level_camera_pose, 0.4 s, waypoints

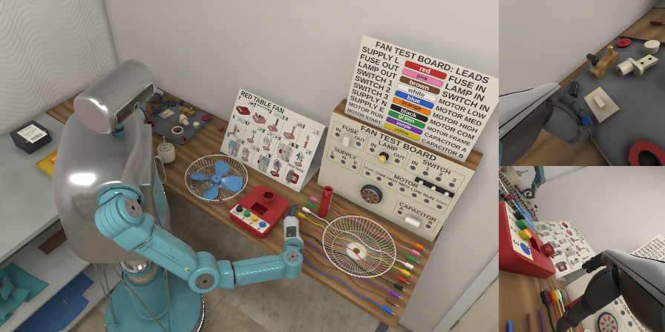R 191 1189 879, 30 70 64, -11 -65 76, 96, tips 15 -12 123, 21 106 124, 4 106 125. L -434 1259 1634, -2 95 -32, -65 -26 -72, 7, tips 15 -30 124, 16 -62 125, 6 -44 69. Base. Camera 1281, 2 71 70, 100 -2 0
R548797470530570564489435576096t500500500i500500500m500500500 L392815658498595468435474428007t500500500i500500500m500500500 B500500500

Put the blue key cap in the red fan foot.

L391807658498595468435474428000t501489497i502509497m500500496
